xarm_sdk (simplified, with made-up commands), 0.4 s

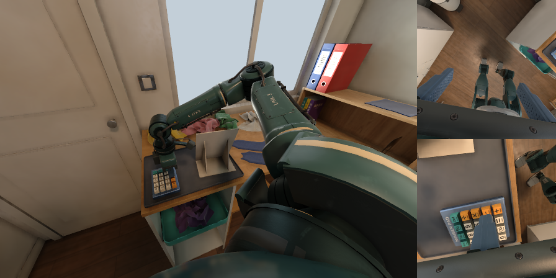R 431 -233 81, 0 0 -100, -89 45 0, 0. L 380 170 335, 0 0 -100, 0 -100 0, 110. Base. Head -48 36. Camera 88 -65 503, 54 -60 -59, -74 -67 0
right.set_servo_cartesian([431.2, -232.9, 80.9, 179.8, 0.2, -116.6])
right.set_gripper_position(0)
left.set_servo_cartesian([380.2, 170.0, 335.5, 180.0, 0.0, 0.0])
left.set_gripper_position(850)
base.move(0.0, 0.0, 0.0)
head.move(-48.0, 36.1)

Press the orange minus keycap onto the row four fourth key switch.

right.set_servo_cartesian([441.9, -228.7, 162.4, 180.0, 0.3, -116.6])
right.set_gripper_position(326)
left.set_servo_cartesian([380.2, 170.2, 335.0, 180.0, 0.0, 0.0])
